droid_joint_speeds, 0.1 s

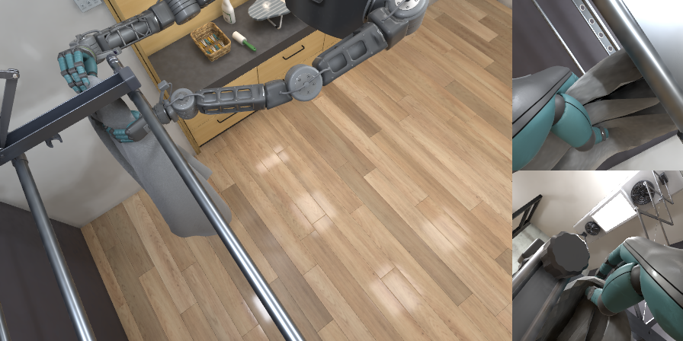R joints 70 28 -36 45 -22 58 91, 754 -204 1676, 45 87 -17, 9 15 98, 0, tips 24 46 120, 20 66 123, 5 47 125, -12 47 120. L joints 67 -17 -55 35 -38 -19 171, 776 -223 1528, 47 -88 0, -88 -47 1, 12, tips 15 -33 123, 20 -63 123, 3 -57 128, -12 -61 121. Torso joints 746. Base. Camera 813 449 2218, -25 -32 -92, -65 75 -8

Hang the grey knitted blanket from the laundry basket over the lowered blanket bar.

[-0.03, 0.02, 0.00, 0.06, 0.00, -0.03, 0.00, 0.37, -0.007, -0.163, 0.012, 0.003, 0.079, 0.004, 0.002, 0.115, -0.007, 0.008, 0.086, -0.012, -0.01, 0.01, -0.01, 0.02, 0.02, -0.01, -0.02, 1.00, 0.000, 0.000, 0.000, 0.000, 0.000, 0.000, 0.000, 0.000, 0.000, 0.000, 0.000, 0.000, 0.000, 0.000, 0.000, 0.00]
